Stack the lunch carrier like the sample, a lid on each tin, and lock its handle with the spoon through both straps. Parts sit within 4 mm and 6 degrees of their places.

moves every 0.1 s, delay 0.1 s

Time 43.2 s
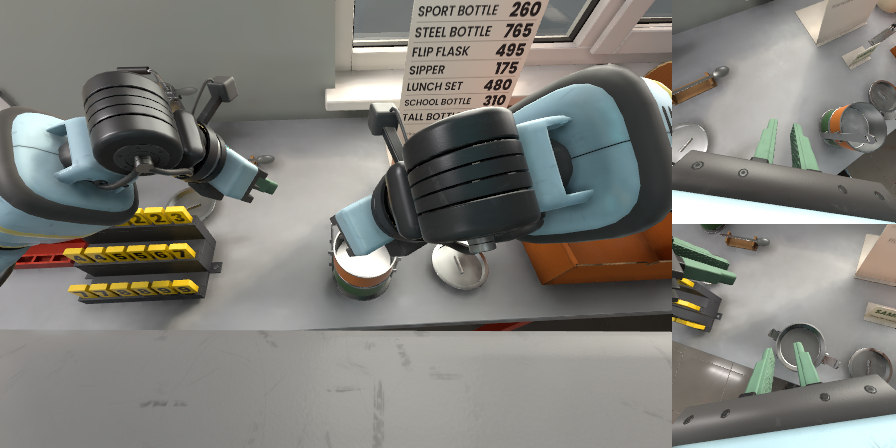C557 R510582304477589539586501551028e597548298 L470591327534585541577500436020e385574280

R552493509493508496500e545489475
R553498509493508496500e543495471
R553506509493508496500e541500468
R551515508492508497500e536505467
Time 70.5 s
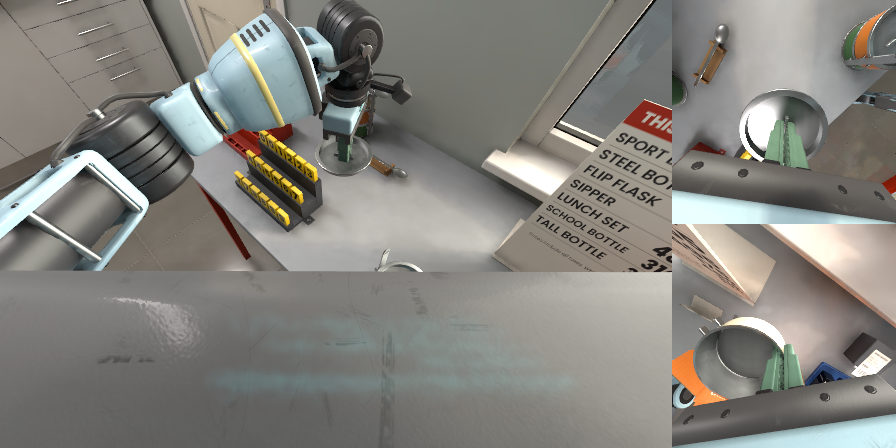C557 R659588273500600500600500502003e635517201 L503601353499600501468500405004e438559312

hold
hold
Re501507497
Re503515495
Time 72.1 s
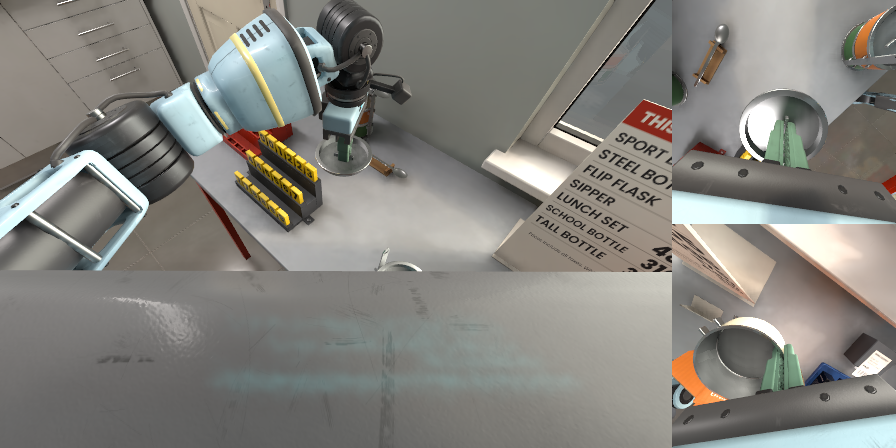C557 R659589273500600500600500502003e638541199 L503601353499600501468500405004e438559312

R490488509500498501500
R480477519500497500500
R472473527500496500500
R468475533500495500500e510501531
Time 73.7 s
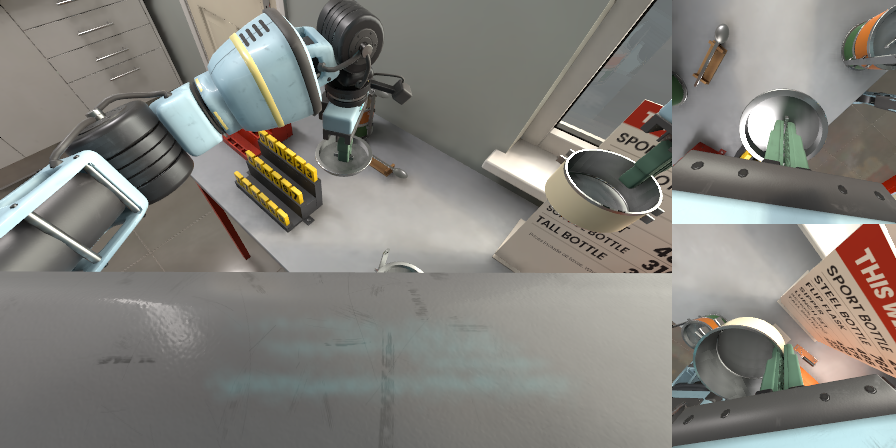C557 R593575316500600501596499529003e640539257 L503601353499600501468500405004e438559312

R452521488500495501500
R454525485500495501500
R457529481500495500500
R461530479500496500500
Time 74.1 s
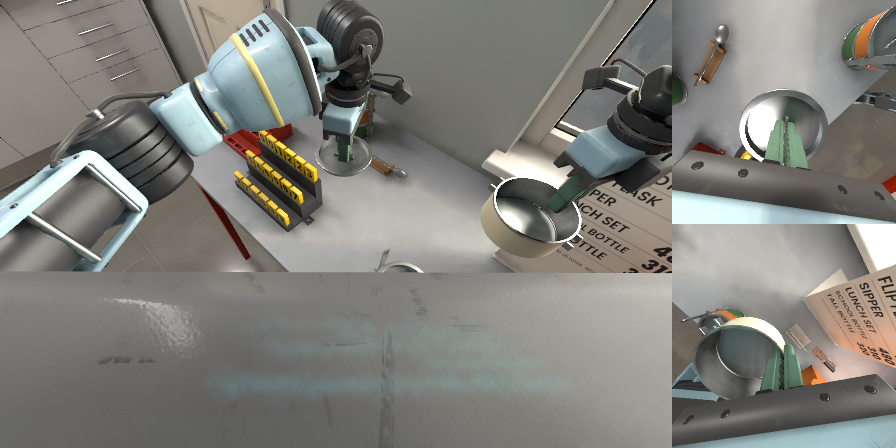C557 R573586309500600501593499536003e636542267 L503601353499600501468500405004e438559312

R466527481
R473522484e491506515
R485513491
R496504497
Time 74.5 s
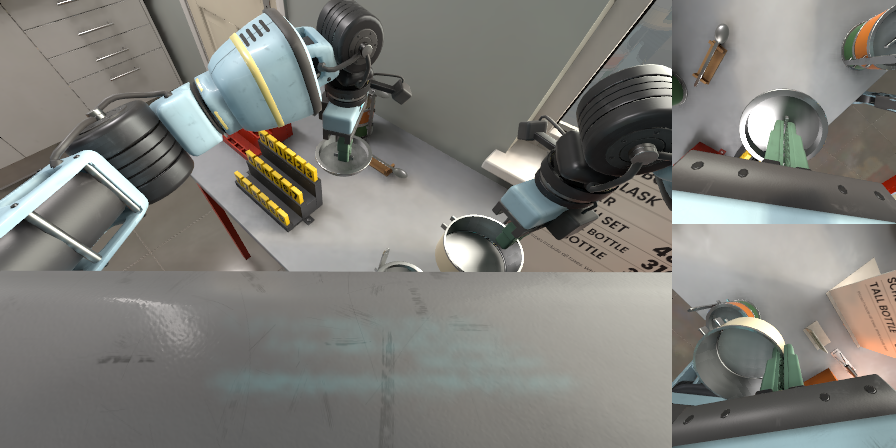C557 R561595303500600501593499537003e633546273 L503601353499600501468501405004e438559312

hold
hold
hold
hold
R489501507
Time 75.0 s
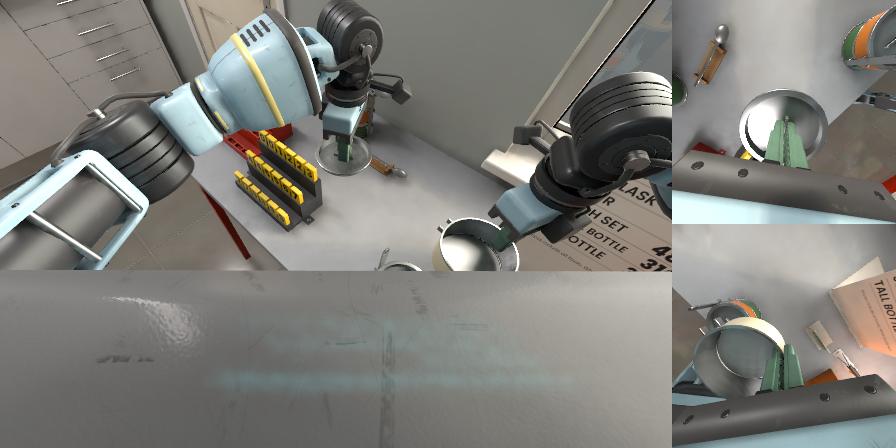C557 R561596303500600501593500537003e633546273 L503601353499600501468500405004e438559312

R478503514500500501500
R474509515499500501500
R477515512499501501500
R484518504
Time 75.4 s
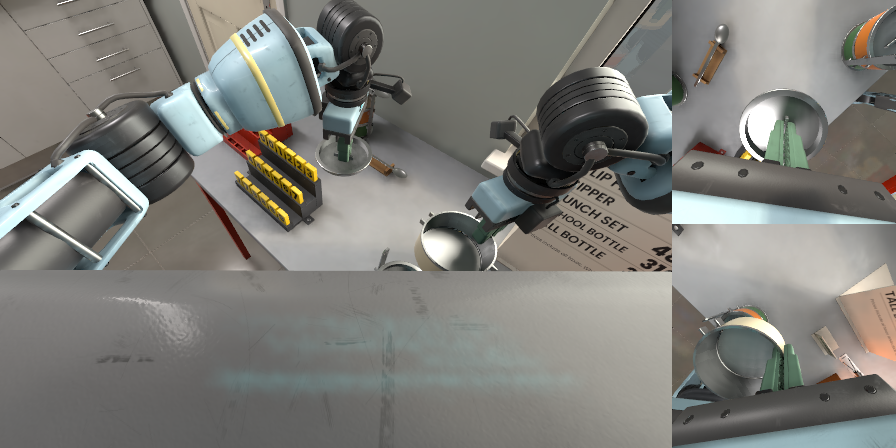C557 R553599308499600500593501537003e625549284 L503601353499600501468500405004e439559312

R489518497
R490516492
R489512491
R488509492
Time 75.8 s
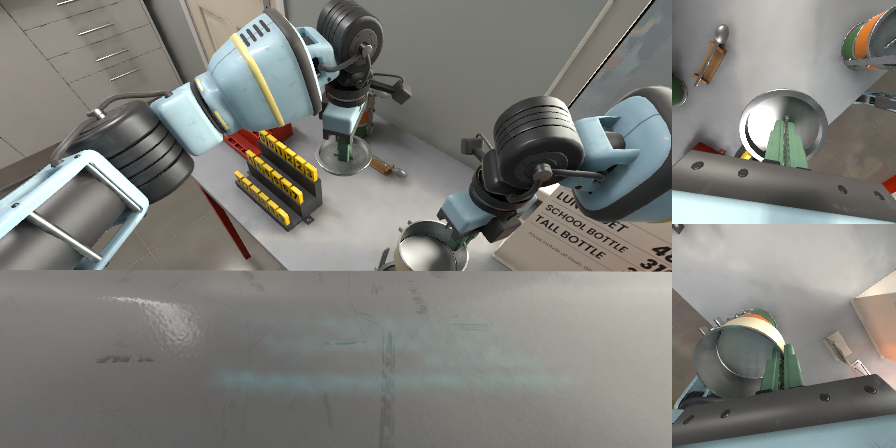C557 R547606306499600500593501536003e622553287 L503601353499600501468500405004e438559312

R488508492
R490507492
R491507493
R494509495
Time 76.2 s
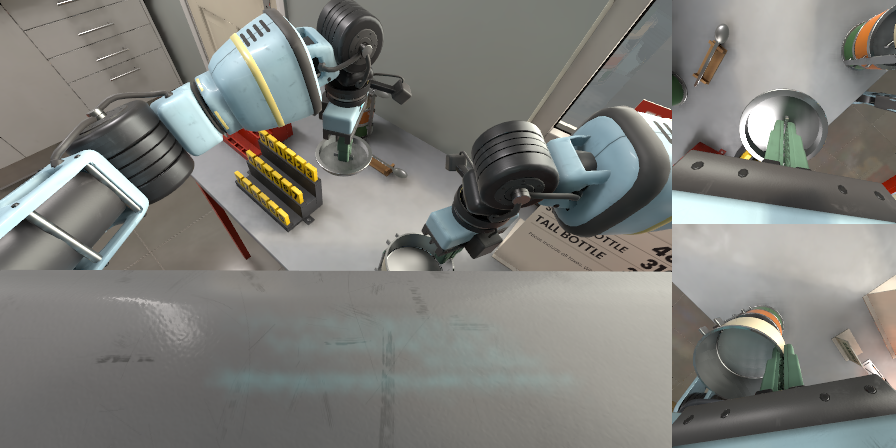C557 R542610303499600500593501536003e619556290 L503601353499600501468500405004e438559312

R497511497e497503502
R499513499
R499514500
R500517500
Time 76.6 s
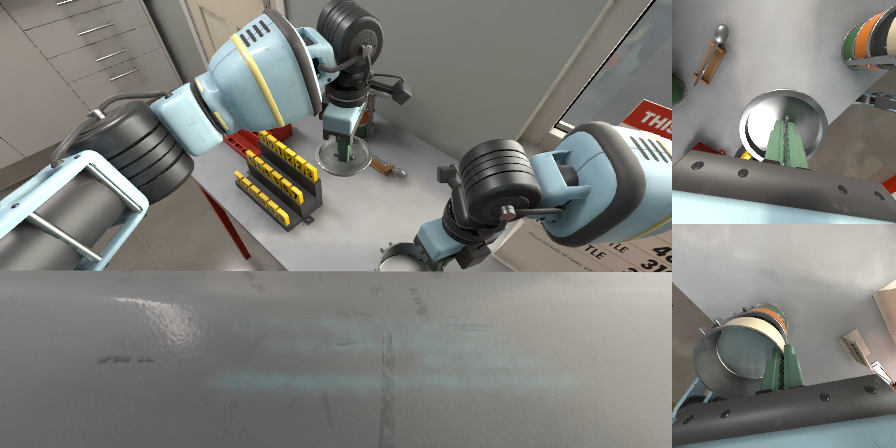C557 R541615302499600500593501536003e618558290 L503601353499600501468500405004e438559312

R500518500
R500515499
R500510500
hold
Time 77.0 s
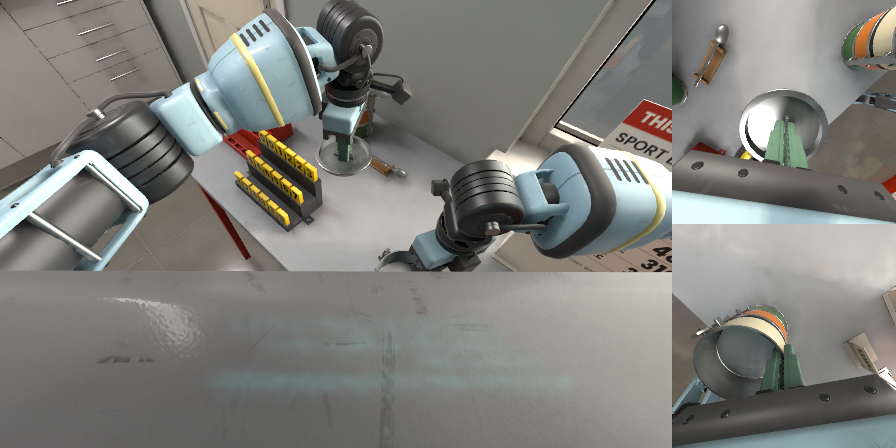C557 R541622302499600500593501537003e618562289 L503601353499600501468500405004e438559312

R500502500
hold
hold
R500502500500500500517
hold
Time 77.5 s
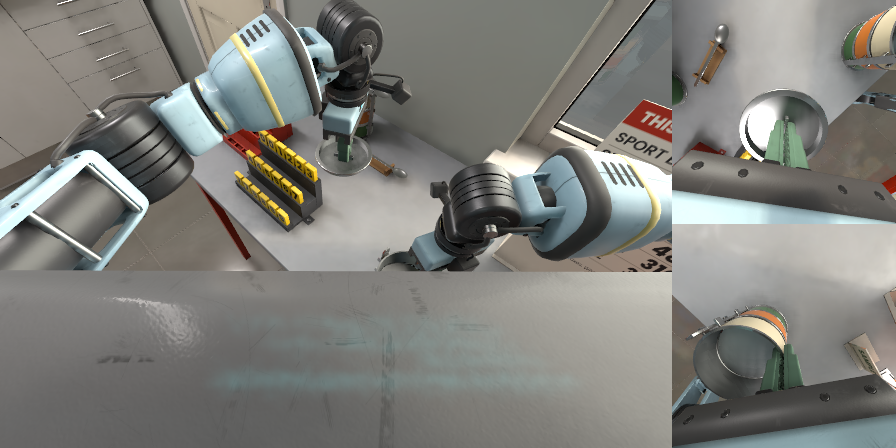C557 R541622302499600500593501537004e618562289 L503601353499600501468500405004e438559312

hold
hold
R500492500
R500479500
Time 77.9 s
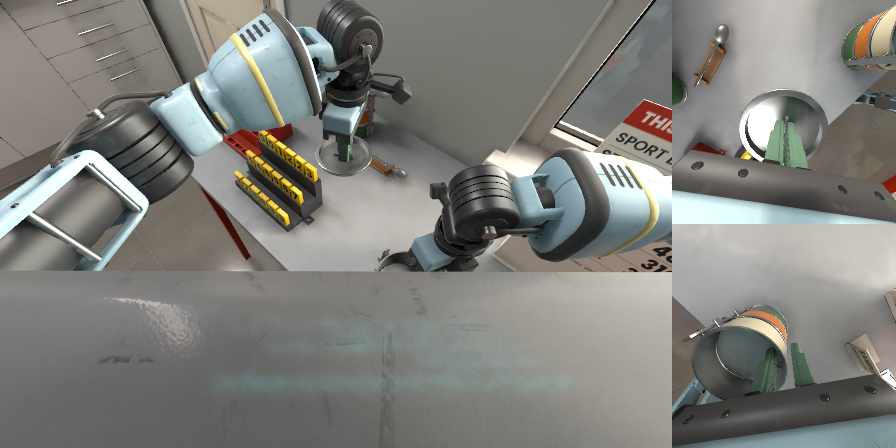C557 R541623302499600500593501537020e618561289 L503601353499600501468500405004e438559312

R500468501
R500464500
R500471500
R500486499e500490502
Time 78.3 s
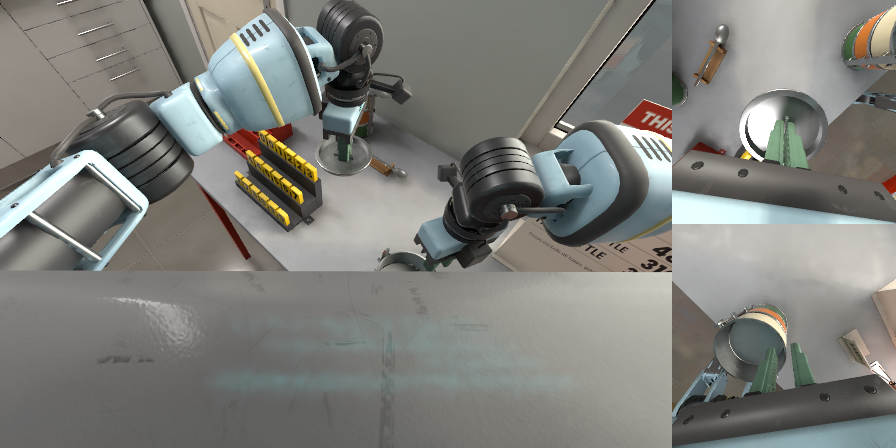C557 R541609302499600500593501537020e618555290 L503601353499600501468500405004e438559312

hold
hold
R501500516502498501500
R502500532504496501500
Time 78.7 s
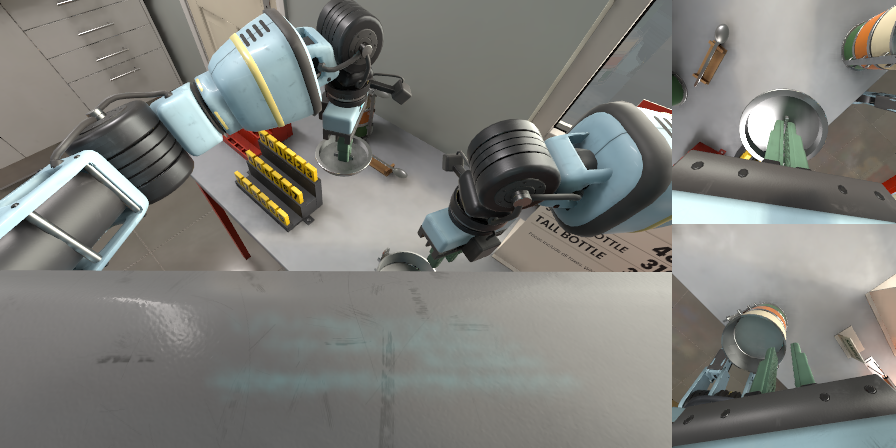C557 R541607302499600500593501537020e618554291 L503601353499600501468500405004e438559312

R503503543504495502500
R504506549505494503526
R504509551506493503500
R504512551506493503500e495502505
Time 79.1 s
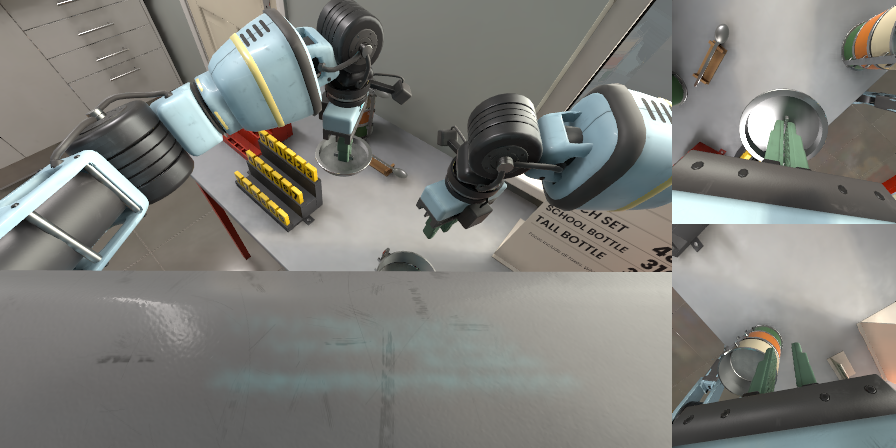C557 R543609322495600507589502545037e617555291 L503601353499600501468500405004e438559312

R504516550506494503500e493503506
R504518549506494503500
R503519548506493503500
R503521547506493503500 L501500498500501500500
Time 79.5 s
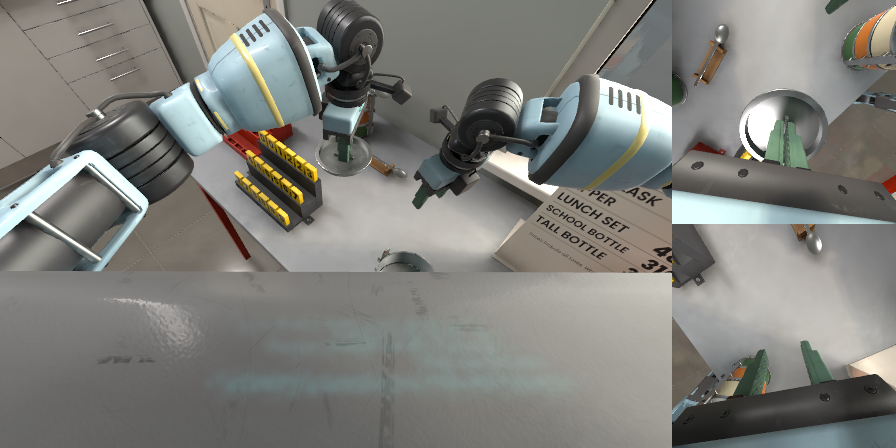C557 R544615344489598514585501553046e613557294 L503601353499600501468500405004e438559312

R503523547506494503500 L507501488500504500500e498496501
R503524546506494504500 L514501476500508500500e498495501
R503525545506493504500 L519501466500512500500
R503527544505493504500 L523502459499514500500e505499500
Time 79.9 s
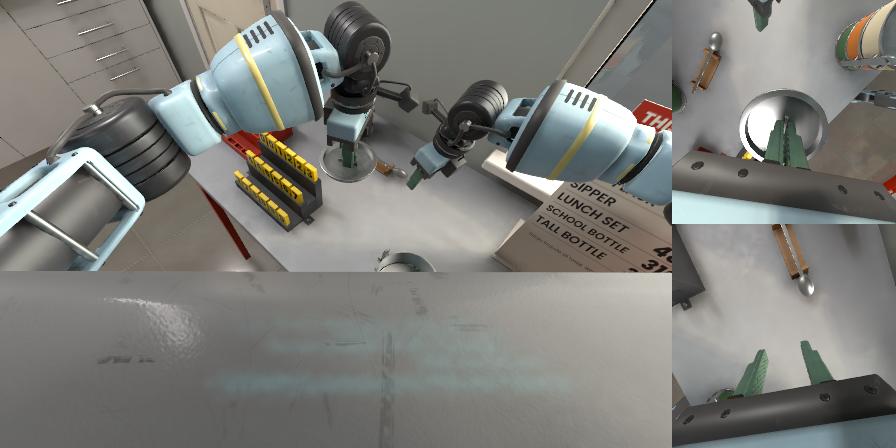C557 R545625364483596521579501562046e606562298 L507601346499600501460501408004e438558312

R502528543505494504500 L525502457499515500500e508495500
R502528542505494504500 L525501457500515500500e511497499
R502525537505494503500 L525501457500515499500
R501521529504496503500 L524503457499515500500
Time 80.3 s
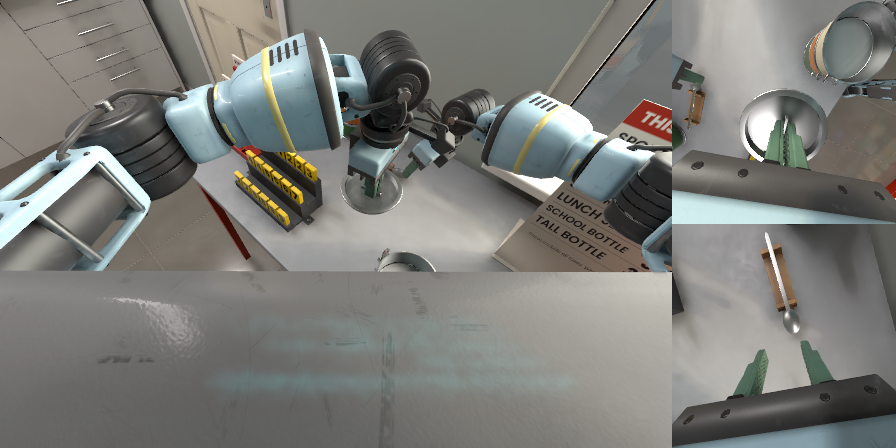C557 R546637383475594524572501569046e592569303 L518602327500600501440501420004e443557312

R500512517503498502500 L524504457499515500500
L524504458499515500500e521498497
L521504464499513500500e519492498
L516504472500509500500e515494498
